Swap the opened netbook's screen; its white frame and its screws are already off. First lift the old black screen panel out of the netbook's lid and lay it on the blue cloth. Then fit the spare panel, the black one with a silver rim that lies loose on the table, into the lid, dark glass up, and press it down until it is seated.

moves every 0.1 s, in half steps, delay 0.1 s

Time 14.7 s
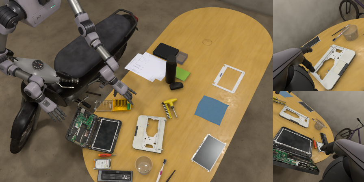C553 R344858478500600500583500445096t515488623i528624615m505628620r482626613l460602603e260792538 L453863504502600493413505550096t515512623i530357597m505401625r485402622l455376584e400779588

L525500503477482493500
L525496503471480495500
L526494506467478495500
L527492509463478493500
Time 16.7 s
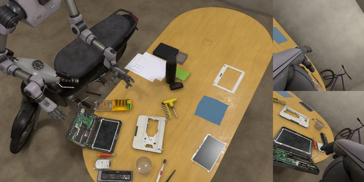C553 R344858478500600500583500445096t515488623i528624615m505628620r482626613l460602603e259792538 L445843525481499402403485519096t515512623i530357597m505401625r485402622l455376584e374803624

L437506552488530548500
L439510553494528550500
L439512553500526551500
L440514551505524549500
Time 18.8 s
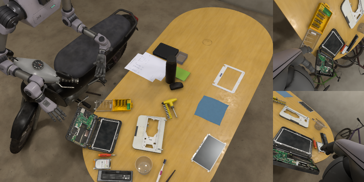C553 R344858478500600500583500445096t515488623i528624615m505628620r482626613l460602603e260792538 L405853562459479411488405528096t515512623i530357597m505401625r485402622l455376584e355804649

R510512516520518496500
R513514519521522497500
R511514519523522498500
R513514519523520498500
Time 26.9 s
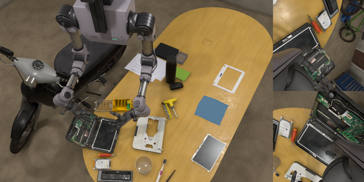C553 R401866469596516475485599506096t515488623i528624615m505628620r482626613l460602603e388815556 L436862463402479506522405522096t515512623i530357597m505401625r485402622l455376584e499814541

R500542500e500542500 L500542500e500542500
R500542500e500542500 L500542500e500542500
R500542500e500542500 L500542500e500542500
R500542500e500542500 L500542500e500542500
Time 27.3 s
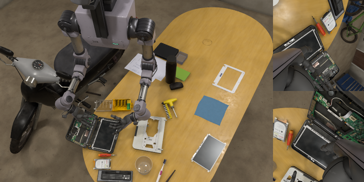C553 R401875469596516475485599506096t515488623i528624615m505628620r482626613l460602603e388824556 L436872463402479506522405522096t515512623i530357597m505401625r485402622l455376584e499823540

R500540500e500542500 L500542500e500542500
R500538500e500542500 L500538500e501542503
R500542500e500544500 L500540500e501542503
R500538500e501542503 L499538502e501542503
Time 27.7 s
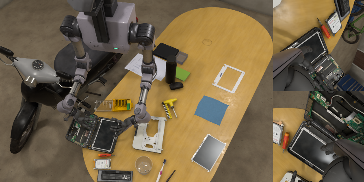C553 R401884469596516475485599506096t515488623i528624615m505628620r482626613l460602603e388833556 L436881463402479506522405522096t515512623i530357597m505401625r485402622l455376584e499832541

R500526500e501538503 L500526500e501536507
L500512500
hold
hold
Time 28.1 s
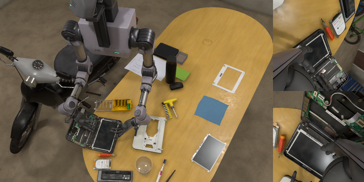C553 R401889469596516475485599506096t515488623i528624615m505628620r482626613l460602603e388838556 L436885463402479506522405521096t515512623i530357597m505401625r485402622l455376584e500837541

hold
hold
R504514500502500505500 L501512498
R508526497502500510500 L501524498
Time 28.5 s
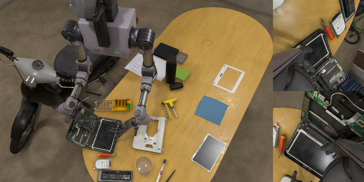C553 R401889469595517475484599506096t515488623i528624615m505628620r482626613l460602603e389838556 L436885463402479506522405522096t515512623i530357597m505401625r485402622l455376584e499837541

R513530495502500510500 L504530497
R511530496503500512500 L503530499
R510530498503500512500 L501530498
R511528496502500510500 L502528496
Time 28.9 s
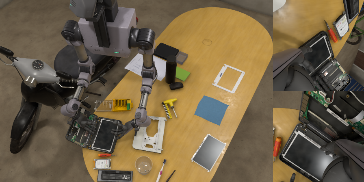C553 R403896468594525476476597508096t515488623i528624615m505628620r482626613l460602603e394838553 L436891463402479506522405522096t515512623i530357597m505401625r485402622l455376584e499837537

R506522496501502507500 L501522498500502500500
R501516498 L500516500
R499512502 L500514500
R499512502 L500512500l500499498
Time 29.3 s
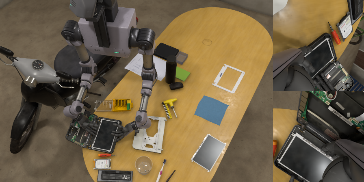C553 R404900468592529475472596508096t515488623i528624615m505628620r482626613l460602603e396838552 L436896462403478507523405521096t515512623i530357597m505401625r485402622l456377585e499838534

R502512501m500501500 L502514501i500499499l499496494
R504514500501500498500m500505498 L504514502i500498499l499496494
R506512501500500496500m500511495 L501512503
R511510501497500492500m500516491r500502499 L498510504i501495494l499496495
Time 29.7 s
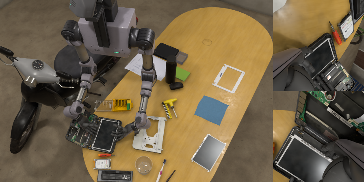C553 R403901468592531475471595510096t515488623i528624615m505622623r482624614l460602603e396837551 L436897462403478507523405521096t515512623i530360601m505401625r485402622l456379587e499838533

R513510502496498489500i500503498m500518490r500504498 L496508505i501492490l499496495
R513512502494498488500i500502499m500517490r500504498 L495508506i501495493
R515512501494500488500m500517489r500504497 L492508507
R516512503495500487500m500517490 L489508508500500504500
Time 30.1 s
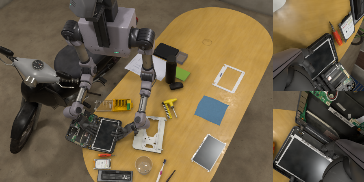C553 R404901467592529475472596510096t515488623i528625614m505624623r482627613l460602603e396838551 L435898462402481507521405522096t515512623i530361601m505401625r485402622l456380588e497838534

R517512502494500484500i500501499m500517490r500502498 L489508508i501492490
R518514504i500499500m500518489r500500499 L489508510i501490487
R521514503493500483500r500498501 L486508511i502488485
R522516504r500497502 L486510511502500510500i501489486
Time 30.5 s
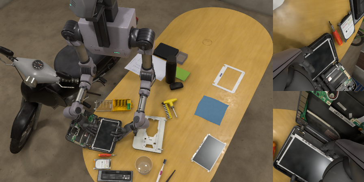C553 R404901467593528475473596510096t515488623i528625614m505625622r482627612l460602603e395838551 L434897462402482507519404522096t515512623i530360600m505401625r485402622l456379587e496838535

R523516502492498480500i500501500r500498502 L483512512i501490488
R526516501493498479500 L481512511503502512500l499496494
Rr500501500 Li501490488
R527516504492500480500m500517489 Li501491489
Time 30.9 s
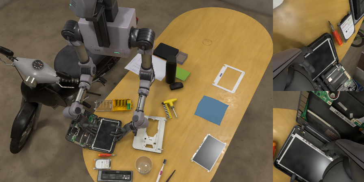C553 R404901467593527476475596510096t515488623i528626614m505626621r482625614l460602603e394838550 L433897462401484506517404522096t515512623i530360600m505401625r485402622l456379587e495837536

R527516504 Ll499496495
Rm500517489
hold
R523516507487504481500 L485510513504502520500i501491489
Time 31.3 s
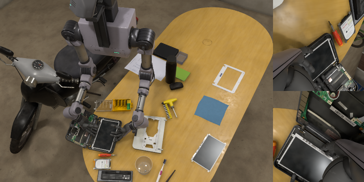C553 R404901467593527475475596510096t515488623i528625614m505626621r482626613l460602603e395838551 L433898462401485506516404522096t515512623i530361600m505401625r485402622l456379587e495838536

R522514510483506481500m500516490 L488510512504502524500i501491490
R521514512480508482500 L490510511503502526500i501492491l499496494
R519516511482508482500m500514491 L490508511504502524500i501493493
R519516511482508482500m500513492 L489508510504502524500i501493492
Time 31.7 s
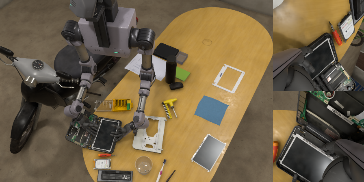C553 R404900468592526469474597505096t515488623i528625614m505627620r482626613l460602603e396838556 L434897462402480506521405522096t515512623i530360600m505401625r485402622l456379587e497838534

R517514510482508482500m500512493 L490508511506502525500i501492491
R516514512482508482500m500511494 L489506510506502525500i501491488
R514514511482508482500m500510495 L488506512506504525500i501489486
R514514511484508483500m500509496 L489506510507504523500i501492488
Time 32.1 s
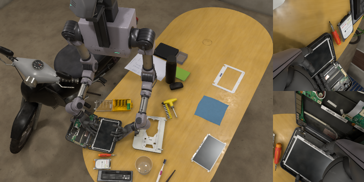C553 R404900469589523462474597498096t515488623i528625614m505627620r482626613l460602603e397837562 L435897462404473506527406521096t515512623i530358599m505401625r485402622l456378586e499838532

R514512509485508484500 L487506509507502523500i501495493l499496495
R514512507488506483500r500501499 L487504509
Rm500511494r500501498 L484502510507502519500l499496494
R513514504493500483500r500502498 L486500511506502520500
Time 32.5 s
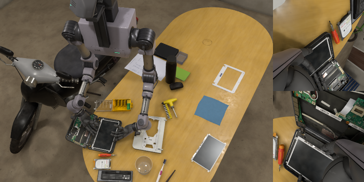C553 R404900470588520456475597494096t515488623i528625614m505627621r482625614l460602603e397836565 L436896461405468506532407520096t515512623i530358598m505401625r485402622l455376584e500838530

Rm500512493r500503498 L486500511i501495493l499496494
Rm500513492 L487498509507502519500i501495493
R514514502m500514491r500504499 L487498509507502519500i501495493l499496494
Rm500515490r500503500 Li501495493l499497494
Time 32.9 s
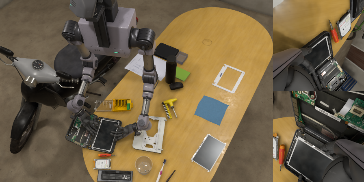C553 R404900470588519456475597493096t515488623i528625614m505627621r482625613l460602603e397836566 L436895462407465505536409519096t515512623i531354594m505401625r485402622l455373579e501838529

Li501495493l500498496
Rm500514490r500503498 Li501496493l500499498
Rr500504496 Li501496493l500498497
Rr499506494 Li500503504l501504505
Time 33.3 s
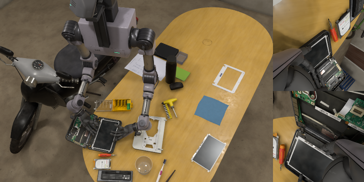C553 R404900470588519456476597494096t515488623i528625614m505628620r482626614l460602603e396836566 L436895462407464505536409519096t515512623i531354593m505401625r485402622l455373579e501838529

Rm500513491r499506494 Li498513514l502510513
Rr500504495
Rm500513492r500504497
Rr500503500
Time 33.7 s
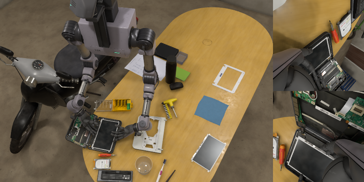C553 R404900470588519456475597494096t515488623i528625614m505628620r482627611l460602603e397837566 L437897461407465506536409519096t515512623i530359600m505401625r485402622l456379587e501838528

Rm500512493r501495505
Rm500511494r501494506
Rm500511494r501494505
hold
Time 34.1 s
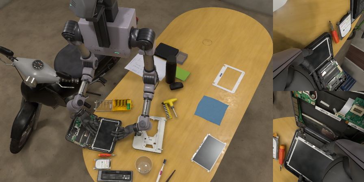C553 R403900470588519456475597494096t515488623i528625614m505627621r482624615l460602603e396836566 L437897461406465506535408520096t515512623i530360600m505401625r485402622l456379588e501838528

R514514502m500513492r500498501
Rm500515491r500501499
Rm500516489r499505495
Rm500515490r499506494
Rr499506494 Li500499499l500501501
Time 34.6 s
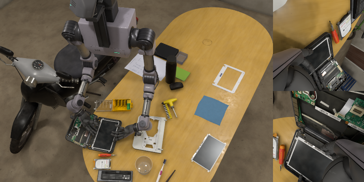C553 R404900470588519456476597493096t515488623i528625614m505627621r482625613l460602603e396836566 L437897461406465506535409520096t515512623i530360601m505401625r485402622l456380588e501838528

Rm500515490r499506494 L480492510i499511510l502507507
Rm500515490r499506496
Rm500515490r500502500 Li499511511
Rr501495505 Ll501504504
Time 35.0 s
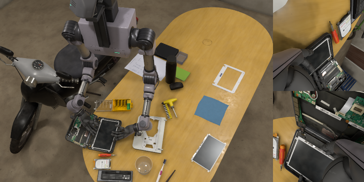C553 R404900470588519456476597494096t515488623i528625614m505628620r482626612l460602603e396836566 L438897461406465506535408520096t515512623i530362603m505401625r485402622l457383592e502838528

Rm500515491r501494506
Rm500514491r501494506 Ll501504504
Rm500514491
Rm500515491r500497502
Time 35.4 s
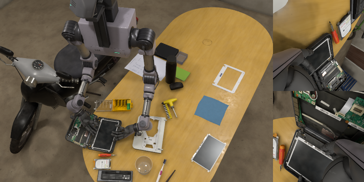C553 R403900470588519456475597494096t515488623i528625614m505627621r482623616l460602603e396836566 L438897461406466506535408520096t515512623i530361603m505401625r485402622l457383591e502838528

Rr500500499
Rm500516489r499506494
Rm500517489
Rm500517489r499506494
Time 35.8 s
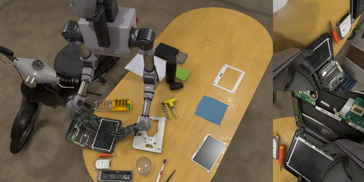C553 R404900470588519456476597494096t515488623i528625614m505627620r482625613l460602603e396836566 L438897461406466506535408520096t515512623i530361603m505401625r485402622l457383591e502838528

Rr499507494 Li501496495l499496495
Rr499507495 Li501494493
Rr500504498 Li501495493l499496495
Rr500499503 Li501495493l499496495
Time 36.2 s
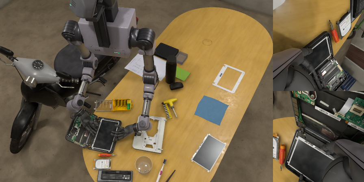C553 R404900470588519456476597493096t515488623i528625614m505628620r482627612l460602603e396836566 L437896462407464506536409519096t515512623i530356597m505401625r485402622l456378586e501838528

Rr501494506 Li501495493l499496495
Rm500515491r501494506 Li501495493l499496495
Rm500515491r501494505 Ll500499498
Rm500515490r500496503 Li500498497
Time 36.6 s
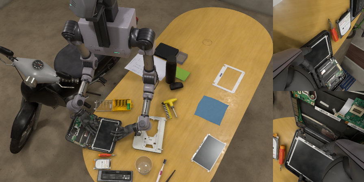C553 R403900470588519456475597493096t515488623i528625614m505627621r482624616l460602603e396836566 L436895462407464506536409518096t515512623i531354594m505401625r485402622l455376583e501838528

Rr500500499 Li500500499l500499499
Rm500514490r499506494 Li500501501
Li500501501
Rr499506494
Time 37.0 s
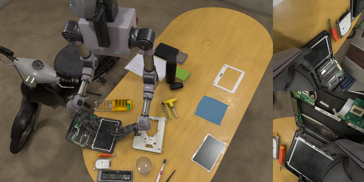C553 R404900470588519456475597494096t515488623i528625614m505628620r482626613l460602603e396836566 L437895462407464506536409518096t515512623i530355595m505401625r485402622l455376583e501838528

Rm500514490r499506494
Rr499506496
R511512505494498488500m500514491r500505498 L489500510i500499500
R508510506m500513492r500498503 L491502509
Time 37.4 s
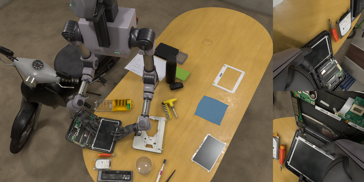C553 R404900470587520456475597494096t515488623i528625614m505629619r482627612l460602603e397836566 L437895461407464506537409518096t515512623i531355595m505401625r485402622l455376583e501838528

R505508507495498491500m500511494r501495505 L494502508i500501501l500499498
R504506506496498494500m500509495r501494506 L497502507i499508508
R502504505497498496500m500509496r501494505 L497504505i498513513
R500502504498500499500m500508496 L500502504i498513513
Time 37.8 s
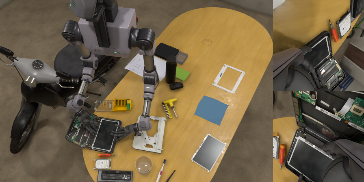C553 R404899470588520457474596493096t515488623i528625614m505630620r482624616l460602603e397837566 L438896461408462505539410518096t515512623i530357597m505401625r485402622l456378586e502838527

R503502504500500504500m500507496r500499499
R505502503501500512500m500505496r499506494 Ll499498497
R506504501504500515500m500503496r499506494 Li499509509
R506506501504500515500m500501497r499506494
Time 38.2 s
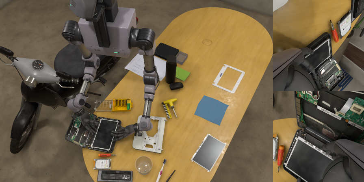C553 R404900471585530457465593495096t515488623i528625614m505631618r482628611l460602603e402836566 L438896462408460505540410518096t515512623i529365606m505401625r485402622l456377585e502838526

R504508500502500510500m500498499r500503498 Li500504504
R502510501m500496502r500499502 L495498502i500497498
R502512501m500496504r500496505 Li501493493
R504514502m500493506r501495505 Li501490489
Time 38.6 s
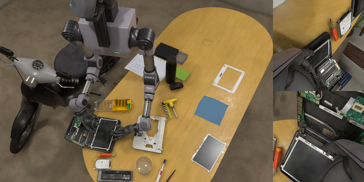C553 R404901470584534457461592496096t515488623i528625614m505626620r482623615l460602603e405835565 L437896462409460505541410517096t515512623i530361602m505401625r485402622l456377585e502838526

R509512500m500493506r500499502 L496498503i501494492
R512508499m500498503r499506497 L497500501i500499499
R513506500m500506498r499511492 L496500503i500502502
R516508499m500512494r499507494 L495500502i499506506l500499498
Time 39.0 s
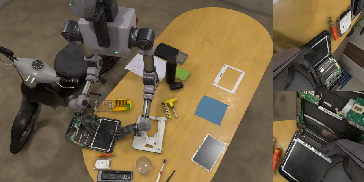C553 R404901470583535457460591496096t515488623i528625614m505623624r482621617l460602603e405835564 L436895462409460506541410517096t515512623i530359600m505401625r485402622l455376584e502838526

Rm500512492 Li499505505
Rr499508493 Li500502502
Rm500512492r499512491 Li500499499
Rm500515491r499514490
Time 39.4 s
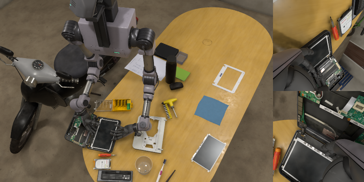C553 R405901470583535457460591497096t515488623i528625614m505625621r482623613l460602603e406835564 L436895462409460506540410516096t515512623i530362603m505401625r485402622l455377584e501838526

Rm500517490r499510494 Li499507506l500499499
Rm500515491r499506498 Li499507507l501505507
Rm500514492r500502501 Li499507507
Rm500512494r500499503
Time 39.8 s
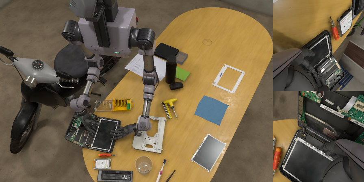C553 R405901470583535457460591497096t515488623i528625614m505626620r482624614l460602603e406835564 L437896462408460506540410516096t515512623i529368609m505401625r485402622l456378585e501838526

Rm500511495
Rm500510496r500503499
Rr499507496
Rm500512494r499511493
Rm500514492r499513491
Rm500515491r499512491
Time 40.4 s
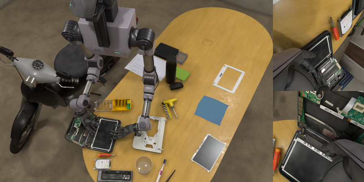C553 R405901470583536457459591497096t515488623i528625614m505626621r482622616l460602603e406835564 L437896462408461506540410516096t515512623i529370611m505401625r485402622l456378586e501838526

Rm500515491r499510492
Rr499510492
Rm500514492r499513491
Rm500513493r499513491
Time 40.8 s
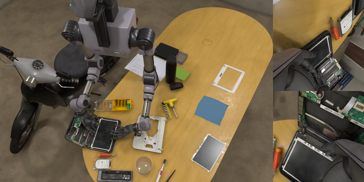C553 R405901470583535457460591497096t515488623i528625614m505627620r482624614l460602603e406835564 L437896462408460506540410516096t515512623i529370611m505401625r485402622l456378586e501838526

R505512504496498489500m500512493r499512492 L496498500499498502500
R500510504495498487500m500511494r499511493 L497498501497496496500
R497508505495498487500m500510495r499509494 L496498503498496495500
R497508507494498486500m500508497r499508495 L501500503498496495500
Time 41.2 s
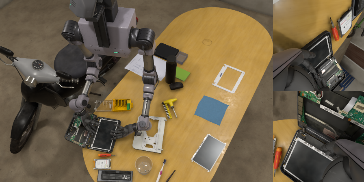C553 R404900470585531457464593496096t515488623i528625614m505628619r482625613l460602603e403836564 L436896463407463505537409518096t515512623i529370611m505401625r485402622l457382590e501838529

R495506506494496486500m500507497r499507496 L504502502497498492500
R495506506495496487500m500506498r499506497 L503502504497498492500
R496506505496498485500m500507497 L499498502498500490500
R496506505496500485500m500508496r499507496 L496496503499500488500
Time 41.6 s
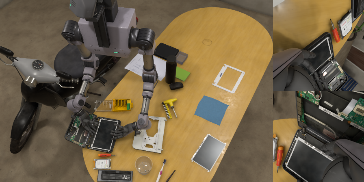C553 R402900470588523458471596493096t515488623i528625614m505628621r482625614l460602603e397836566 L436896463405469505531407520096t515512623i529370611m505401625r485402622l457382590e501838532

R496506505497500488500r499507495 L495494502497500488500
R497508505497500488500m500508495 L496494503497500488500
R498508504m500507494r499507494
Rr499506494 L499498502
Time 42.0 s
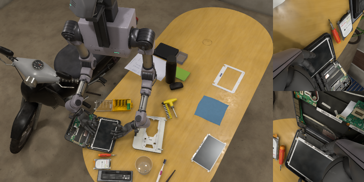C553 R401899471589517457477597492096t515488623i528625614m505628621r482627613l460602603e393837566 L435895463403477506524405521096t515512623i529370611m505401625r485402622l457382590e499838536

Rm500507493
Rr500504497
Rm500508493r500503499
Rm500510494r500498503
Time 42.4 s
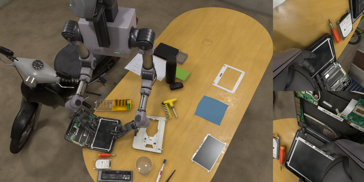C553 R401899470589518457477597492096t515488623i528625614m505627619r482626612l460602603e393837566 L435895463403477506524405521096t515512623i529370611m505401625r485402622l457382590e498838536

R499510506497498496500m500510495r501495505
Rm500507497r501494505
R502508505m500506498r500496504 Li501494494l499496495
Rm500507497r500499501
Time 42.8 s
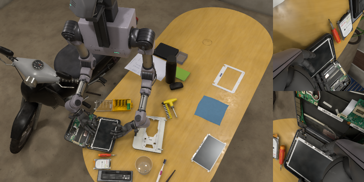C553 R401900471589518458477597492096t515488623i528625614m505626621r482624616l460602603e393837566 L435895463403477506524405521096t515512623i529369610m505401625r485402622l457381589e498838536

Rm500509496r500501498 Li501494494
Rm500511494r499506494 Li501491490
Rm500512492r499506494
R503506504500500496500m500512491r500503497
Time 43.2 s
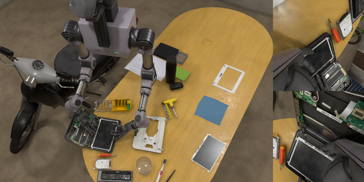C553 R401899471589517457477597491096t515488623i528625614m505628621r482627612l460602603e393837566 L435895463403477506524405521096t515512623i530358598m505401625r485402622l456378585e498838536

Rm500510492
Rm500510492r500501500
Rr500499502
R500510504r501495505
